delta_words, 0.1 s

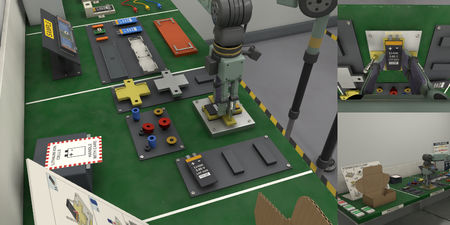R 119 545 673, 0 100 -1, 30 -1 -95, 39. Base. Camera 589, -2 65 76, 100 3 0

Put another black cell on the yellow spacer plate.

R right 0 open 10 B500500500
